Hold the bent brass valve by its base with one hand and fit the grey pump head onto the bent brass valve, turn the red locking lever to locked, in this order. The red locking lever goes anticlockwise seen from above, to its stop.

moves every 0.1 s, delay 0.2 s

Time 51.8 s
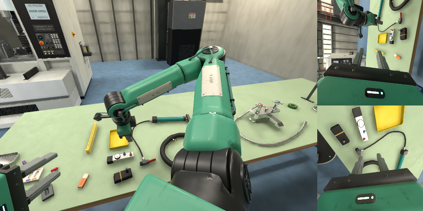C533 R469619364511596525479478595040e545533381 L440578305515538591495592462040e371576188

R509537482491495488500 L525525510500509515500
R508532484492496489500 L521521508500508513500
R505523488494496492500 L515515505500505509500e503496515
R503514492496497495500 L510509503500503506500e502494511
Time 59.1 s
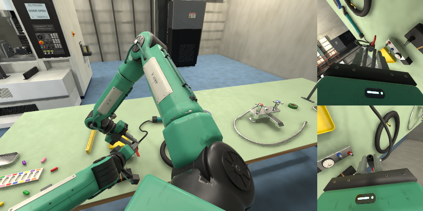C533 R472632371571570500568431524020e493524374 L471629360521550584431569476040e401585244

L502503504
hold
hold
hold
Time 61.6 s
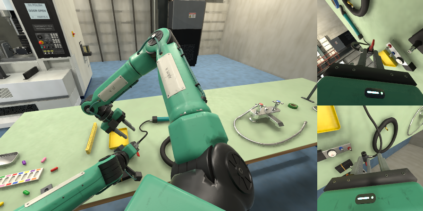C533 R470617377563578497572444540046e512522378 L472633365521550584431569476020e405587247

R525488519488487513500
R525490518489487513500
R524492517489486513500 L501499498500500499500
R524493517490486513500 L502499497499499498500
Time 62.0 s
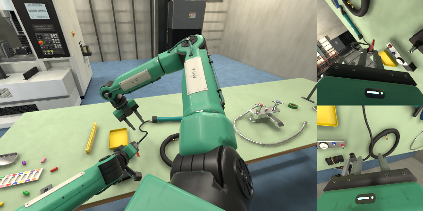C533 R479613385547588492571467562046e539529380 L471633365521550584431569476020e404587246

R524495515491486513500 L504499496499498495500
R523497513492487513500 L505499495498497493500
R521499511493486512500e536592492 L506500494497496491500
R520501511494485513500e525583487 L508500492497495488500
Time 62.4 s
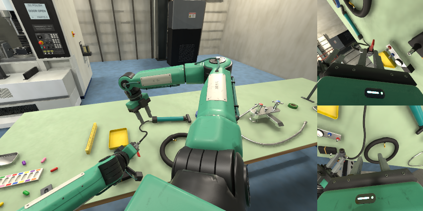C533 R488611392531594487561491578046e562553379 L472633364522550584436572473020e404589246

R523503511494485513500e523554483 L509500491496494486500
R524502510495485514500e522534482 L510499490496493486500
R524503510496485514500e523527481 L510500490496493486500
R524506510496485515500e522521481 L510500491496494485500
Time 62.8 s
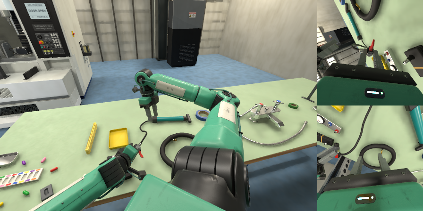C533 R496613397514598483543509590046e573581372 L476633361524551583453581464020e405595243

R522508510497484515500e522514481 L510501491496494485500
R521509508498484515500e522510481 L511500491496494486500
R521511506499484515500e523507480 L511500491496494486500
R521513506500485516500e524505479 L509500491496493486500
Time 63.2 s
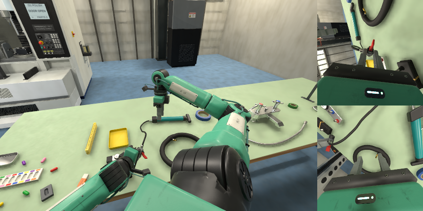C533 R506616401496598480518521596046e582589363 L480634357527551582475586455020e407604240

R521514506501485516500e520509479 L509500491496493485500
R521515504501485516500e515516479 L510500491496494485500
R521516504502485516500 L510500491496494486500
R521519503503485517500 L510500491496494486500
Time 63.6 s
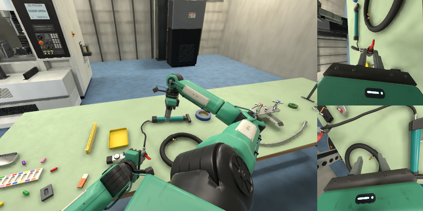C533 R514623404478595477492522597046e591593354 L484635354530550581498586448020e410613237

R521521502504485517500 L510500491496493486500
R520522501504486516500 L510500491496493485500
R519522500505487516500 L510499491496494486500
R517520499505488515500 L509500492496495488500
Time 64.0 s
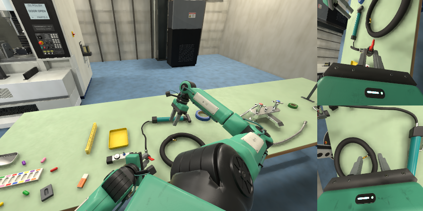C533 R522631406461588475467512594046e594603344 L488635351532549581521580444020e415622233

R515517499504490512500 L507499493497496490500
R511512500503493508500 L505500495498497492500
R507507499502496505500 L503500496499498495500
hold
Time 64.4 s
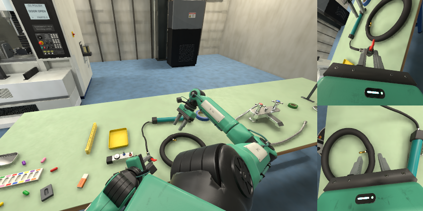C533 R528639406449582473452500588046e595610338 L491636349535547581536573442020e419628230

R501499499
hold
hold
R499503499
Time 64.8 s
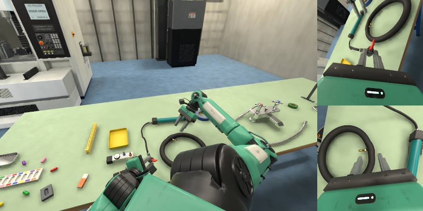C533 R529640406448581473451498587046e595610337 L491636348535547581538572442020e419629230

R498508499500499500500
R495516498
R493521498499499500500
R492522497
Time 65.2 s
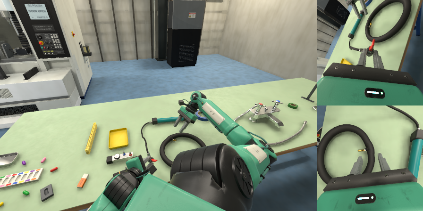C533 R528644406448581472450498587046e594611338 L491636348535547581538572442020e419629230

R492520496
R493516495
R494512495
R495508496
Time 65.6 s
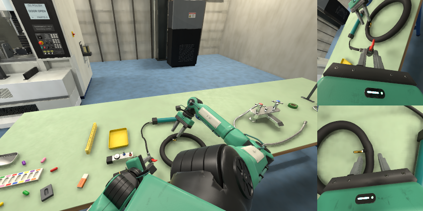C533 R524653405448581471450499587046e593614337 L491636348535547581538572442020e419629230

R497505497
R499501498
hold
R500498499500500499460
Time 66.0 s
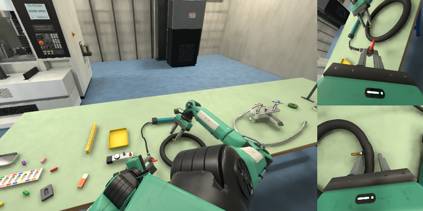C533 R522655404448581471450499587046e592615337 L491636348535547581538572442020e419629230

R500499499500500499460
R500499498500500500460
R501499498500500500490
R501499498500500500490
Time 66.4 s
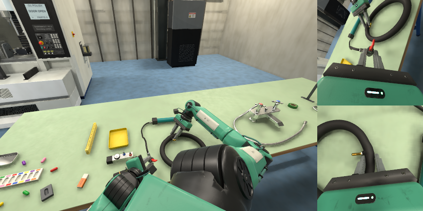C533 R522655404449581471450500587028e592614337 L491636348535547581538572442020e419629230

R501499499500500500490
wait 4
R499498497
R498497495
R495497492
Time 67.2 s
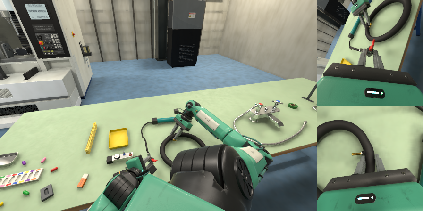C533 R522655404449581471450500587028e593614337 L491636349535547581538572442020e419629230

R493497489
R492498486
R492499486
R495499490
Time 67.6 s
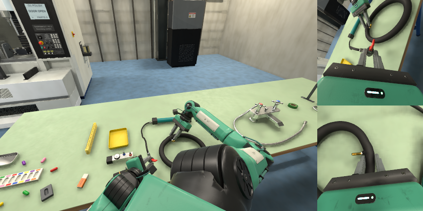C533 R520655401449581471450500587028e593615335 L491636348535547581538572442020e419629230

hold
R500498499
hold
R499498498
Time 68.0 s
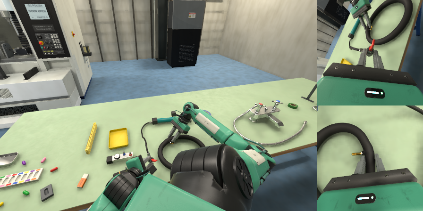C533 R518655398449581471450500587028e594616334 L491636349535547581538572442020e419629230

R498499495
R495499491
R490499484
R485498478
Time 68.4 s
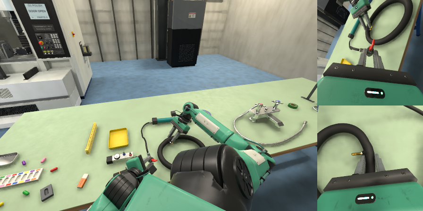C533 R517655397449581471450500587028e594616333 L491636348535547581538572442020e419629230

R481498473 L501499498
R478498470e499510489 L503501497
R477499468 L505503495
R477499467 L506504493
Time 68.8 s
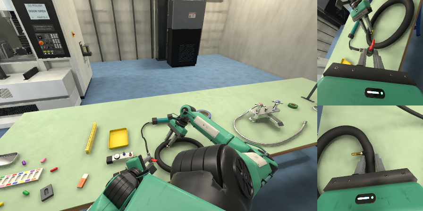C533 R511655388449581471450500587028e594619329 L491636348535547581538572442020e420629230

R477499468 L508505492
R478498469 L509507491
R480499471 L509508491
R482500474 L509508492
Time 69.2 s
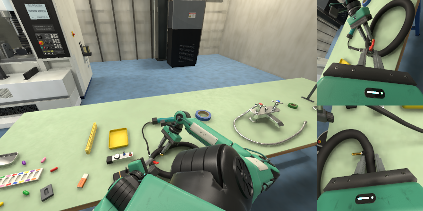C533 R501655375449581471450500587028e594622325 L494638346535547581538572442020e422632228

R485500478 L508508494501501500500
R489500483 L506507495
R493500488 L504506496
R496500491 L503503498500500500500
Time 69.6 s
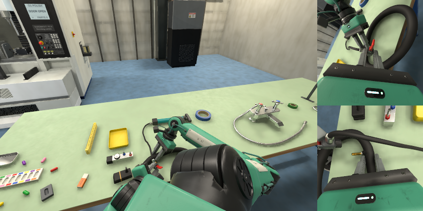C533 R494655365449581471450499587028e594623324 L497642344536547581537572442020e424635226

R498500495 L501501499
hold
L500499498
hold
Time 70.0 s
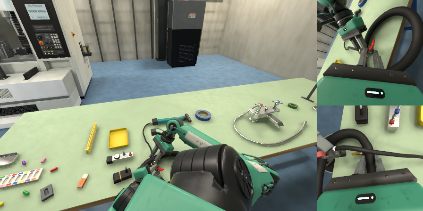C533 R492655363449581471450499587028e593624323 L498644343536547581537572442020e424635226

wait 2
L500500501
L500501504501500500500
L501502505502501501500
L501502504
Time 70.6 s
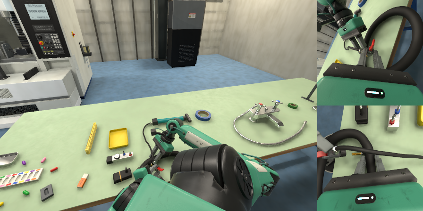C533 R492655363449581471450499587028e593624323 L498644344536547581537572442020e424635226

L499502503501500501500
L498502503
L498502502
L498502501
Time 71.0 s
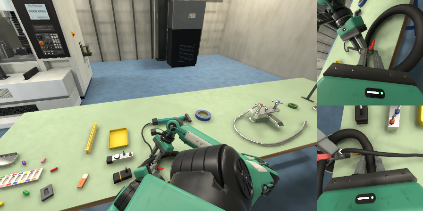C533 R492655363449581471450499587028e593624323 L498645346536546581536574443020e425635227

L498502501
L499501501
hold
L500499500
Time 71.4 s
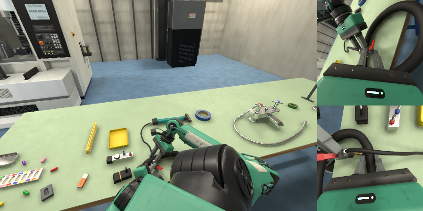C533 R492655363449581471450499587028e593624323 L497647347536546581536574443020e425635227

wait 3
L500500500501500500500
L499500501
L499501501
L499501501
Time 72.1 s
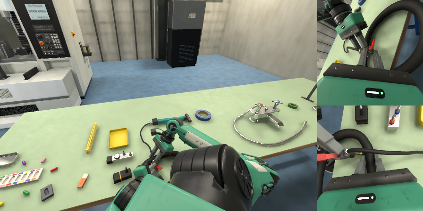C533 R492655363449581471450500587028e593624323 L497647347536546581536574443020e425635227

L499501502501500500500
L499501501
L499500501
hold
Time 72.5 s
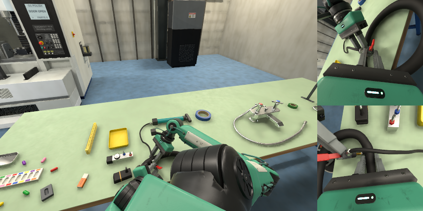C533 R492655363449581471450499587028e593624323 L496648348536546581536574443020e425634227

R500500498499500500500
hold
hold
L501498499
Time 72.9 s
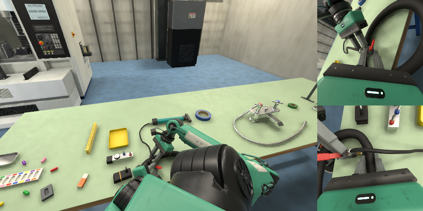C533 R492655363448581471450499587028e593624323 L496648348536546581536573443020e424634227

L502497497
R501500498500500500500 L502496497
hold
hold
hold
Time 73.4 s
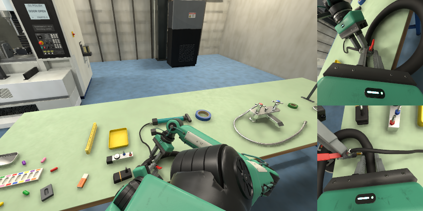C533 R492655363448580470450500587028e594624323 L496648348536546581536573443020e425635227

L501497499501500500510
L501497498501500500509
L500500498501500500500
hold
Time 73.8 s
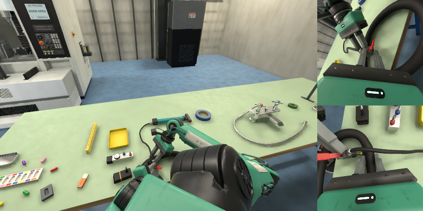C533 R492655363449581471450500587028e594624323 L497647348536546581536574443030e425635227

L500499499
L503496497
L506493494
L511488490
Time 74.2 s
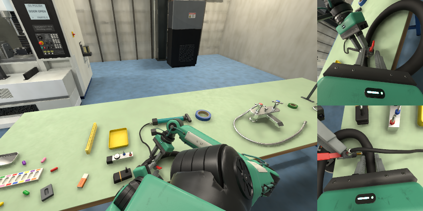C533 R492655363448581471450500587028e594624323 L497647348536545582536574443029e425635227

L513485488500501501488
L512486489
L509490492
L505495495499500500500
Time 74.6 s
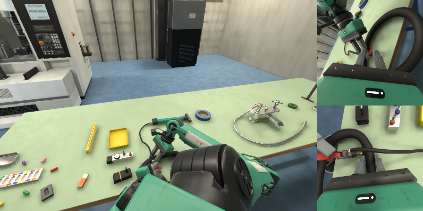C533 R492655363448581471450500587028e593624323 L501642344536545581535574443017e426636227

hold
hold
L500499500501500500483
hold
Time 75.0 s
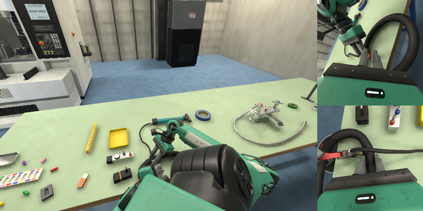C533 R492655363448581471450500587028e593624323 L503640343536546581535574442017e427636227

L500499499500500500500
hold
hold
hold
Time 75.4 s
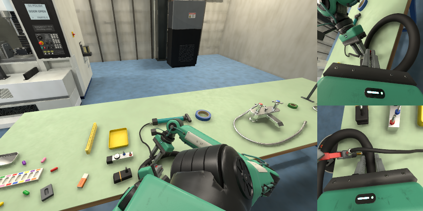C533 R492655363448581471450499587028e593624323 L503640343536546581536573442004e427636227

L500498500496500498500
L499497502490499495500
L499497503486499492500e492482517
L498498503485499490500e487475520
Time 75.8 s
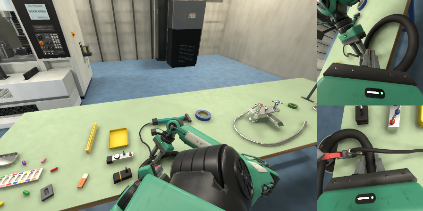C533 R492655363449581470450500587028e593624323 L503640343538550578538568438003e426634229

L498498503484499489500e486473520
R500500499 L498498503483499490521e486470521
L499497504486499492500e489472519
L498494505490499494500e492476516
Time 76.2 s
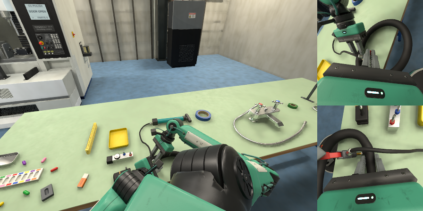C533 R492655363449581471450500587028e593624323 L502639345545560566547546425018e420623237

L497491506e492478513
L495490508e494482510
L495492508500500500500
L495495507
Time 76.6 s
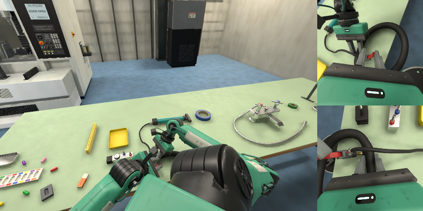C533 R492655363449581470450500587028e593624323 L500636348548563561550537422025e417614242

L496497506e499492505
L496499506e497489506
L495501506
L495502506
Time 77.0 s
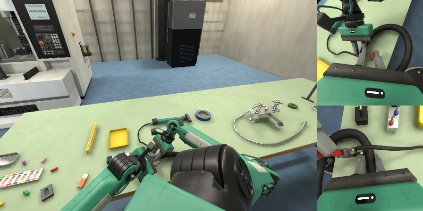C533 R492655363448580471451499587028e594624323 L498635351548563561550536422025e416611244

L496503505e500495503
L497503504e498492504
L498502503e499494503
hold
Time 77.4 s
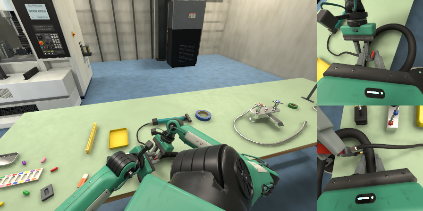C533 R492655363448581471450499587027e594624323 L497636353549563560550536422025e415608245

L499500500
hold
L500500498
R502500496500498500500 L502500495503499499500
R502499494499496500500 L505499490505499497505
R501498492499494499500 L509497484507498496500
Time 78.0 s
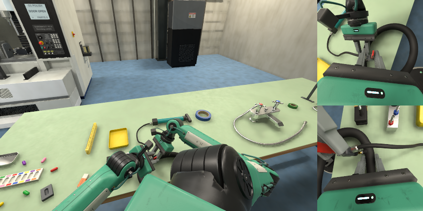C533 R492655363448581471450499587027e594624323 L497637353548563561550537422025e415609244

R500497491499493500500 L511496482508497496500
R499496491500491501500 L512496482508495496500
R499495491500489501500 L513496483508494496500
R500495491500489500500e496498511 L513496485507493496500
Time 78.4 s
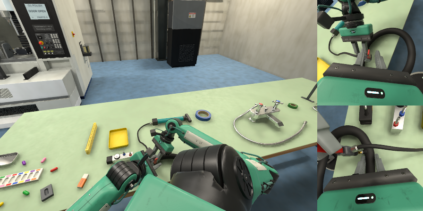C533 R492654361451581467443500582027e594622325 L500636347549554568555541428030e415618237

R500496491499490500500 L511496488506493497500
R500496493499492500500 L509496491505495498500
R500497495500493500500 L506496494504496499500
L503498496
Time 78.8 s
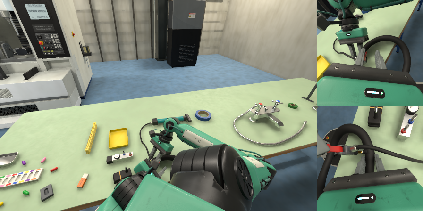C533 R492653358456580460433500574027e593621328 L505634342545545578564545437030e421630231

hold
hold
hold
R500498498500497500500
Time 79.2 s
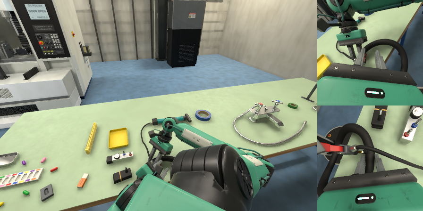C533 R492653357457581459430499572028e592621329 L506634341543543580566546440030e423632229

L500499499501501500500
L498498499503505500500
L496497498505508500500
L495497498506509500500
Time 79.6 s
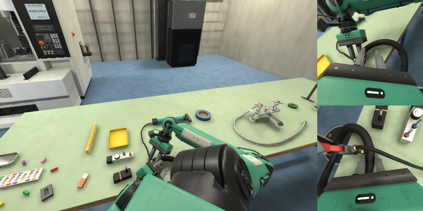C533 R491652357458581459430499571028e592621330 L506634341544542580565546440030e421631229

L495497498507509500488
L495497498507509500500
L495497498505507499500
L498498498503504499500
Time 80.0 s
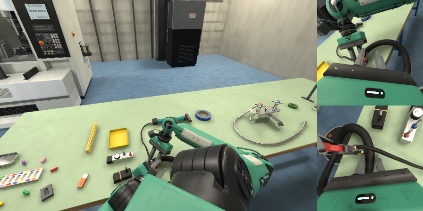C533 R492652357458581459430500571028e592621330 L504633341554535577557552437019e413624229

hold
hold
L501499499500500500482
hold
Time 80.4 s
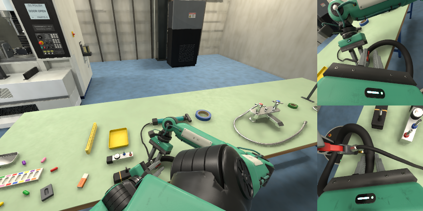C533 R492652357458581459430500571028e593621330 L503632341558531575554554436018e410621229

hold
hold
hold
hold
